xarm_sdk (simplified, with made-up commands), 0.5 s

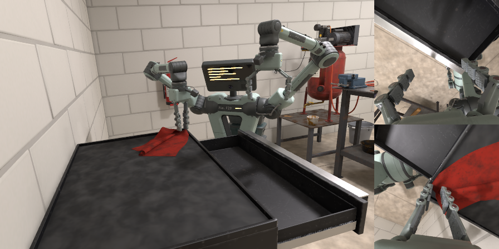R 509 -76 997, 0 0 -100, 92 -39 0, 22. L 459 266 1110, 0 0 -100, 0 -100 0, 116. Camera 1367 451 1291, -83 -49 -28, -49 87 -7
right.set_servo_cartesian([509.3, -75.6, 997.0, -179.9, 0.1, 67.0])
right.set_gripper_position(164)
left.set_servo_cartesian([458.7, 265.9, 1110.3, 180.0, -0.1, 0.1])
left.set_gripper_position(850)

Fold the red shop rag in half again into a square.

right.set_servo_cartesian([490.0, -66.8, 995.2, -179.9, 0.1, 67.0])
